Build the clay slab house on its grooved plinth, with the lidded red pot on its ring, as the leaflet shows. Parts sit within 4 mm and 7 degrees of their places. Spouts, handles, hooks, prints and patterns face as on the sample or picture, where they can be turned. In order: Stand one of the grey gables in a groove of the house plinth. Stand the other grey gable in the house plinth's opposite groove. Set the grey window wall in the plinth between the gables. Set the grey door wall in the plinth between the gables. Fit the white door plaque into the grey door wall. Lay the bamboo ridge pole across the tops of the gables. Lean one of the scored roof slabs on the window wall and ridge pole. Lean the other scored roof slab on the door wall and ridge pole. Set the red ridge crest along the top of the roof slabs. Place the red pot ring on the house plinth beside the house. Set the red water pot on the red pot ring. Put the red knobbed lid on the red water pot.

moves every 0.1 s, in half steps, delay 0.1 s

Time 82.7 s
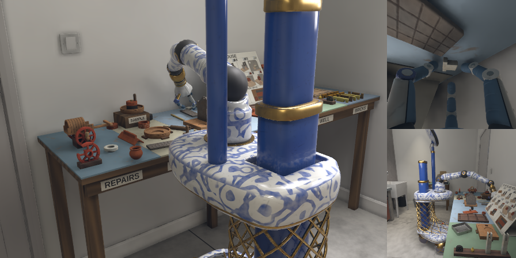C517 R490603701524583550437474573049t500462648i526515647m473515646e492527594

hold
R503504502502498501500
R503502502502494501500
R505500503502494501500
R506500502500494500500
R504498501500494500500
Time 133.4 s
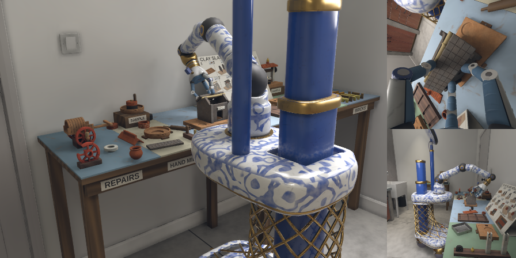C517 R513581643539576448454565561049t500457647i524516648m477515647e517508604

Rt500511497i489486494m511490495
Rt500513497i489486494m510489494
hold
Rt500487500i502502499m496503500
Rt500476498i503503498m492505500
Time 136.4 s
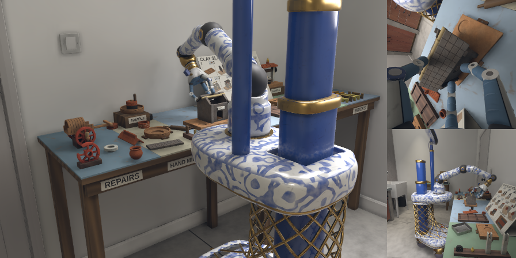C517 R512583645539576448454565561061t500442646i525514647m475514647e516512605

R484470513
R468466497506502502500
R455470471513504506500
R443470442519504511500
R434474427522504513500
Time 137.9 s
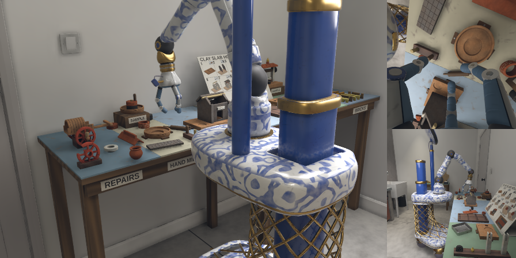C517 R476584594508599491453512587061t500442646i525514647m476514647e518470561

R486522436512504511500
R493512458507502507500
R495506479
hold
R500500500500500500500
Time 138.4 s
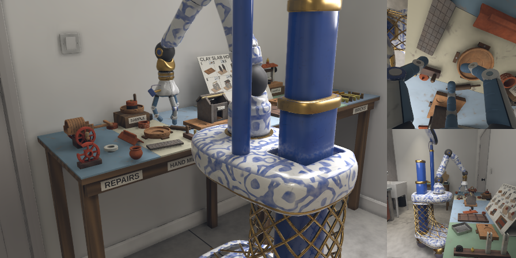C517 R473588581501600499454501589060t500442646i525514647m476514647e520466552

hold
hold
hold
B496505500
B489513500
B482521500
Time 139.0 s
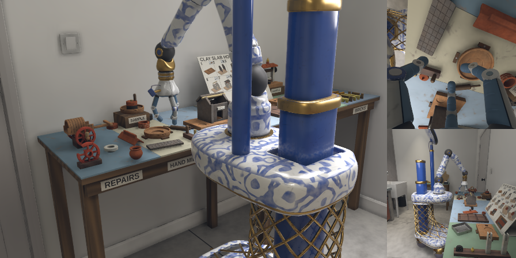C517 R473588581501600499454501589060t500442646i525514647m476514647e520466551

B478525500
B477526500
B479523500
B484517501
B491510500
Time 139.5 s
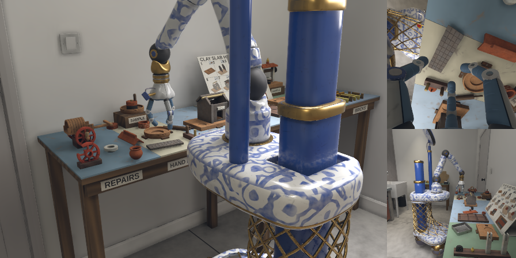C517 R470588565501600499454501589060t500442646i525514647m476514647e517466536

hold
hold
hold
hold
hold
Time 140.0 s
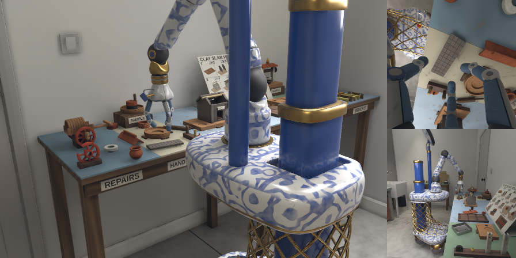C517 R469588562501600499454501589060t500442646i525514647m476514647e516466532

hold
R499510502t500512500i515509500m484509500
R499520502t500506500i520512500m480511500
R499518502i518510500m482510500
R500512500
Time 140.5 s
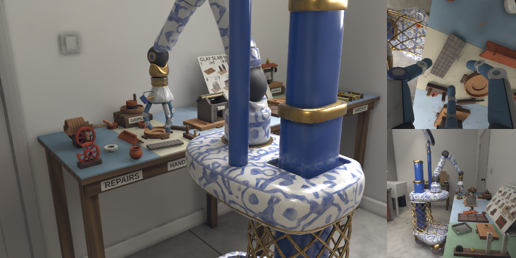C517 R469591562501600499454501589078t500449646i539523647m461522647e515467533

hold
hold
hold
hold
R502522501
R503546500500502500500
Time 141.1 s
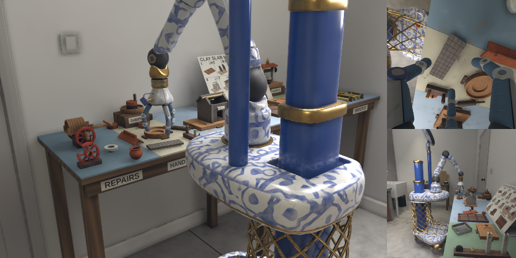C517 R469592562501600499454501589088t500448646i545526647m455526647e514468534

R503554500
R503548500
R503536500
R501524498
R500514500
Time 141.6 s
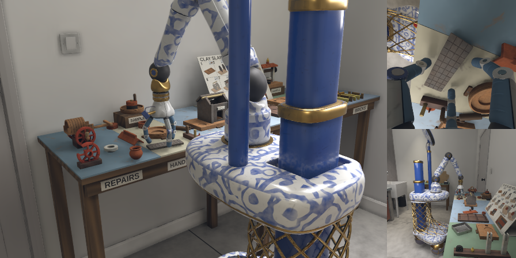C517 R470604562501600499455501589088t500448646i545526647m455526647e507472540

R500508500
R500504500
hold
hold
hold
Rt500511500i488493500m505497500
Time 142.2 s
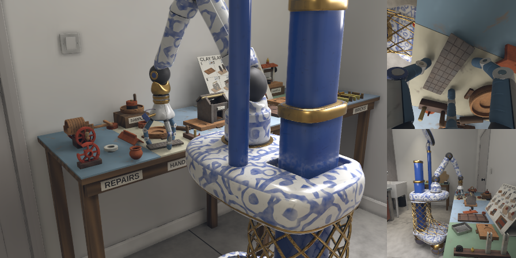C517 R470606562501600499455501589088t500448646i545526647m455526647e505473541

Rm512493500
Ri487493499
Rt500505500i488493499m508495500
Rt500502500i490494499
Ri491495500
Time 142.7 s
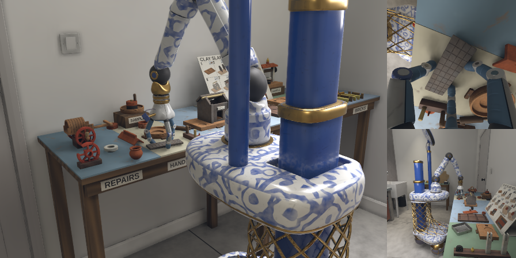C517 R470606562501600499455501589062t500459647i531518646m465520647e505473541

Ri492495501
Ri493494501
Rt500503500i492492500
Rt500505500i492492499
Rt500507499
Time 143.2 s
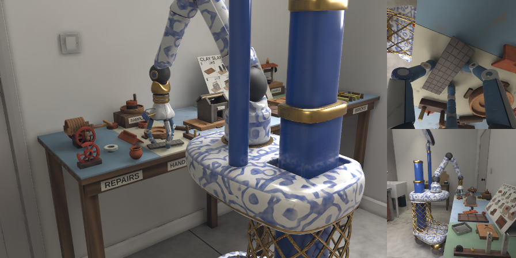C517 R469605562501600499455501589059t500457647i526516649m467519647e505473541

Rt500509499i493492498
Rt500510498
Rt500511497
hold
R502486501t500510497
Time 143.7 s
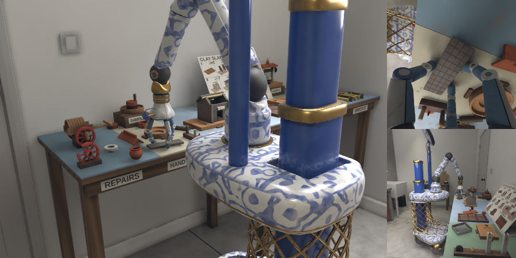C517 R469605562500600499455501589057t500459646i527517649m467519647e506473541

R502460501t500509498
R501432513502500501500t500507498m501499500
R500414532505500503500t500505499
R499424560509498504500t500503500
R498446587513496506500
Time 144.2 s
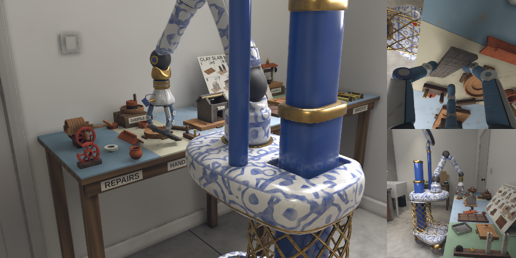C517 R469591567499600502455498589055t500460646i526517650m468518647e514468535

R500462600514496508500
R508464603517496510500
R516464599519496511500
R524462598519494511500
R535460596519494511500
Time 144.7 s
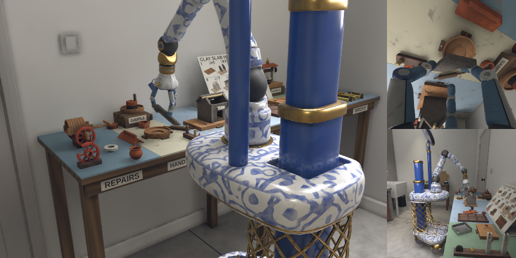C517 R471580593490598515452482586055t500459647i525515649m468518647e519467537

R546458591521496512500
R559458583521496512500
R569458573522494511500
R580462564522494511500
R591470555522496511500
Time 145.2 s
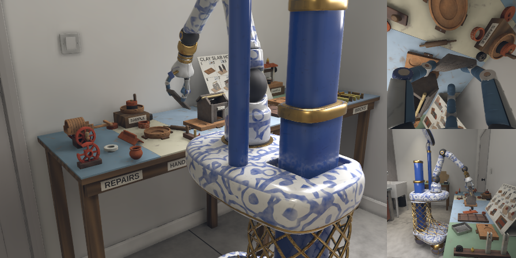C517 R484570615478592531451462578055t500459647i525515649m468518647e527465537

R601482544522496511500
R605492535520496509500
R608500527520496507500
R610508521520496507500
R597516515515496506500
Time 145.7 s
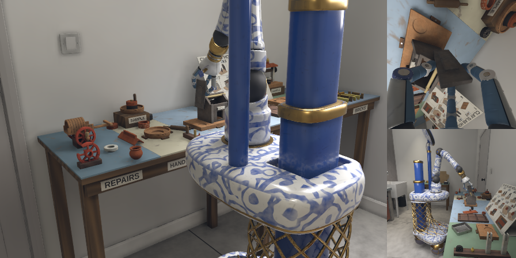C517 R510567626468583546453444568054t500458647i524514649m468518647e538464534

R578522511512498504500t500500499
R549522507508498503500i495494499
R525518506506498502500i495494499
R511514505t500503500i496494499
R502508504t500506501
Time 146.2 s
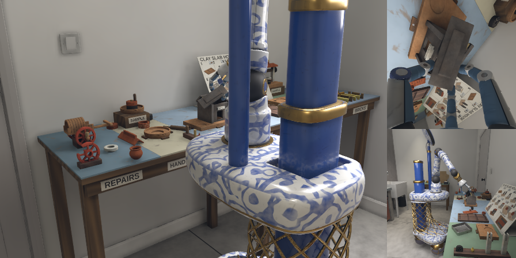C517 R524572629464577552454437562052t500456646i518512648m468518647e547466538

R499504502t500509501
R499502502
hold
hold
R497498490497500498500
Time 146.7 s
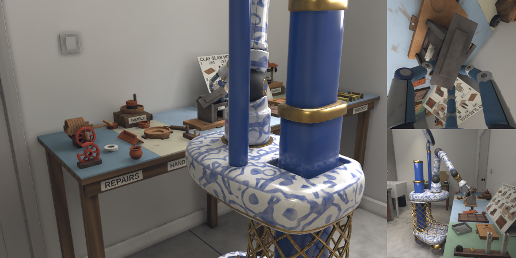C517 R524573629464577552454437562051t500458648i518514649m468518647e548466540

R494496484495500497500
R491496481495500497500
R491498481493500495500
R492498480493500495500
R492498480493498495500
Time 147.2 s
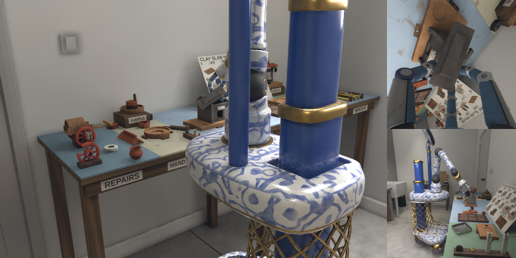C517 R522572625467581549453441565051t500459648i517515649m468518647e546465537

R492498480493498495500
R491498481493498495500t500499498
R491498479493500495500t500498497
R489496478492500494500t500498496
R488496475490500493500t500501496
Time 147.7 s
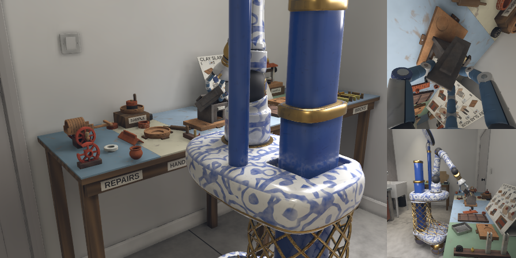C517 R520571620469584544451446568052t500456646i515516648m468518647e542464533

R488496475490498493500t500504497
R488496475490498493500t500508500
R487494476490500493500
R485494477490500493500
R486496475490500493500
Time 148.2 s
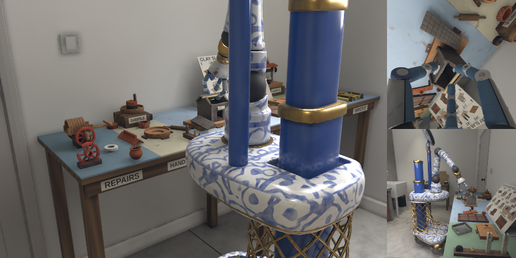C517 R517570613474589537448455572045t500462644i517507647m468518647e539462528

R487494476490500493500
R486494475489500495500
R486494478489500495500
R486494478490498493500
R482492480490498493500
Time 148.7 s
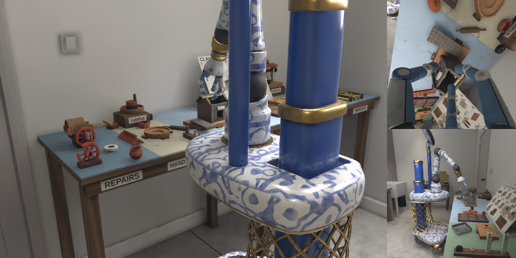C517 R514569607480594529445465576045t500463644i517507647m468518647e537462524

R479490485490500493500
R475488494487500494500
R472486502486500492500
R470486508485500490500
R467486509485500490500
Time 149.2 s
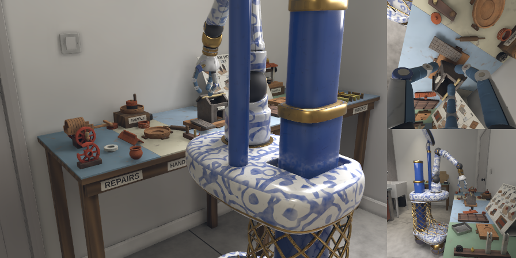C517 R508566604487597519443477579045t500463644i517506647m468518647e536462525

R468486511485500490500
R469486510486500492500
R467486509486500492500
R469484510487500491500
R474488509489500492500
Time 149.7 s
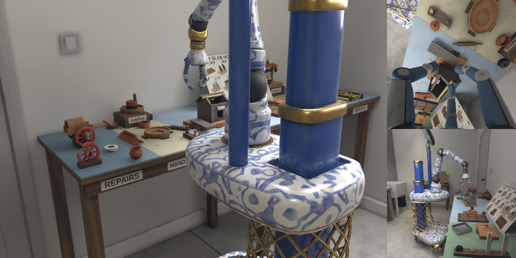C517 R500562606496600506441493581045t500463644i517506647m468518647e534464535

R481492506492500494500
R488494504494500498500
hold
R497498500498500499500
hold
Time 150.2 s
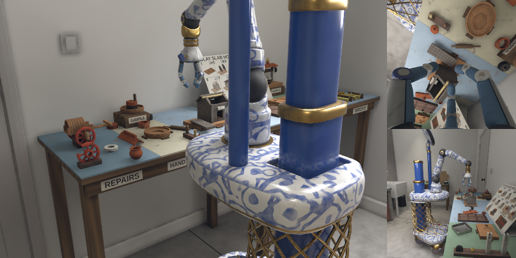C517 R496560608500600500441500581045t500463644i517506647m468518647e532466541

hold
hold
B500503500
B500513500
B500524500
B500528501
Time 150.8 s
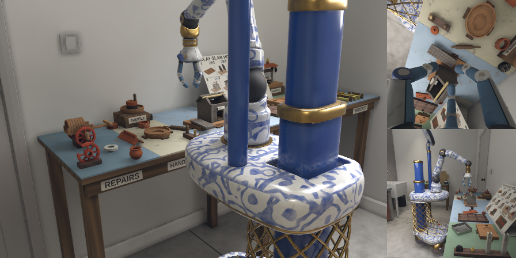C517 R495560607500600500441500581045t500463644i517506647m468518647e530466540

B500522501
B500511500
hold
hold
hold
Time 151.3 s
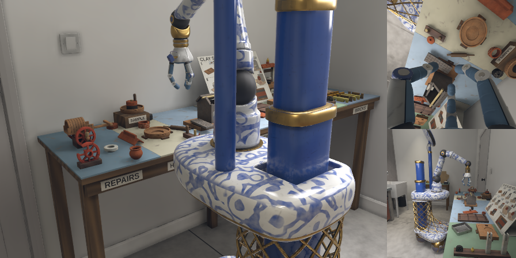C517 R487560601500600500441500581045t500463644i517506647m468518647e523466535

hold
R504504501500490500500t500500502i515512499
R509508501500482500500t500495502i520515499m495503499
R512510501500474500500t500489502i522515500m491506500
R513512502501470498500
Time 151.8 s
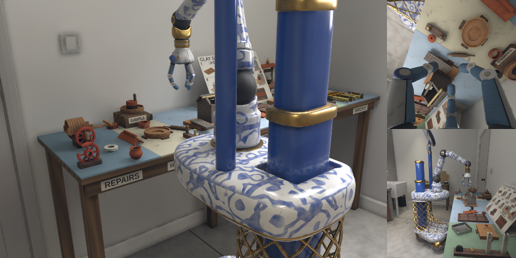C517 R488561601500600500436500577055t500462646i527515647m467519647e523466535

R515514503501470498500t500494500
R515514503500470500500
R514514500500468500500
R514512500501468498500
R513512502501470498500
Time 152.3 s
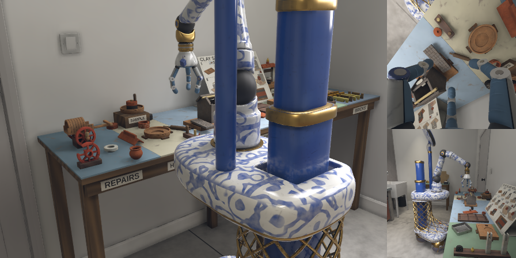C517 R492565602500600500417500556078t500452647i541523647m459524647e525467536

R513514502498470499500
R515514503498468499500
R515514503501468498500
R514512500501470498500
R514512500500470500500
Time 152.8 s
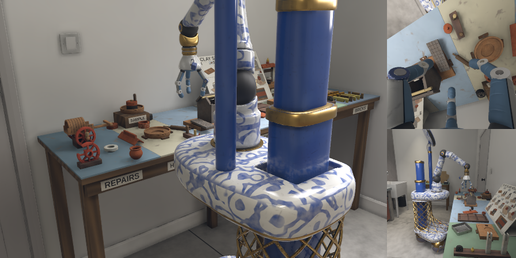C517 R495568602501600500405501530079t500452647i541523647m459524647e526467538

R513514502500468500500
R513514502500468500500
R513512502501470498500
R516512502501470498500
R516514502500470497500
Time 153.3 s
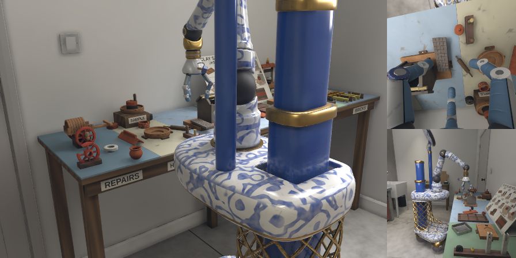C517 R499572603501600501400501502079t500452647i541523647m459524647e528468539

R514514500498470499500
R513514502500468500500
R515512503500468500500
R515512503501470498500
R513514502500470497500
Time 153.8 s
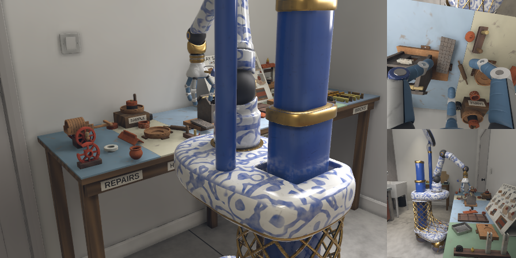C517 R503576603502600501404502473079t500452647i541523647m459524647e530468541

R512512501498472499500
R512510501500476500500
R509506501500484500500
R504504501500490500500
R502502501500494500500
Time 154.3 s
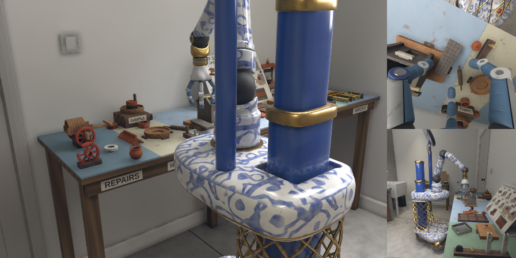C517 R506578604502600501412502452079t500452647i541523647m459524647e532469542

hold
R501500498
hold
R500500500
hold
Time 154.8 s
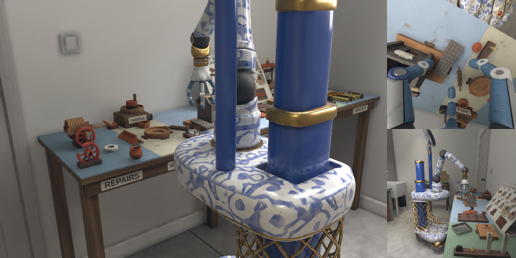C517 R506579604502600501413502450079t500452647i541523647m459524647e532469542

R500504500
R498524499499498502500
R498546499496498502500
R500564500496500502500
R500572500
R498566499
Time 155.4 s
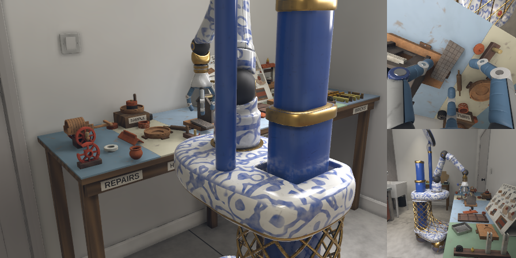C517 R506588603501600499414500449079t500452647i541523647m459524647e532472548

R498554499
R500538500
R502524501
R501514498
R500508500
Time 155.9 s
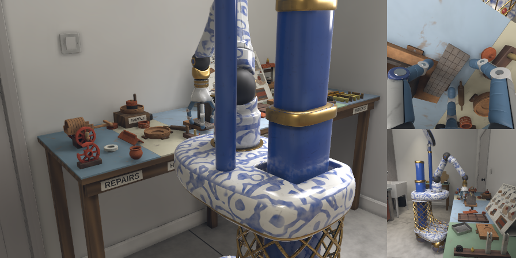C517 R506600603501600498414500449079t500452647i541523647m459524647e531477556

R500502500
hold
hold
Rt500512500i490494500m510494500
hold
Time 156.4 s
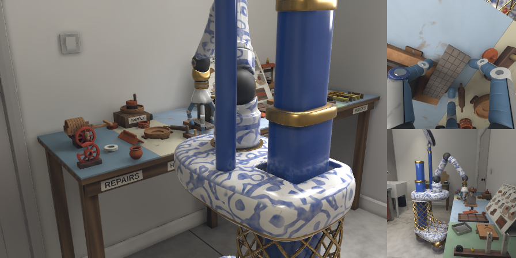C517 R506601603501600499414500449078t500452647i541523647m459524647e531478557

R500500500
Rt500506499i495497499
Rt500509499i493496498m505496499
Rt500512498i491494497m507495498
Rt500514498i490492497m508493497
Rt500515497i490490497m509492497
Rt500516496i489488496m509490496
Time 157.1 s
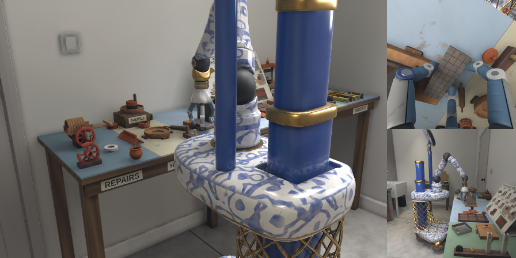C517 R506601603501600499414500449059t500463647i532520647m468520647e531478557

Rt500517495i489486496m510489496
hold
hold
R502480494
R505460489
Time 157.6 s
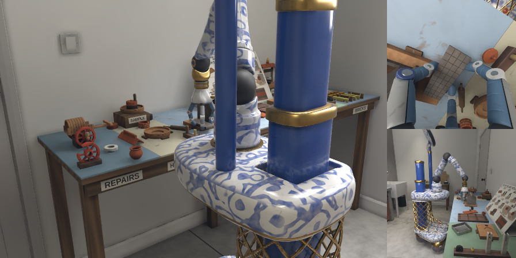C517 R506601603501600499414501449058t500463647i531519647m469519646e531478557

R511448481
R515448476
R513458478
R509472484
R503486492
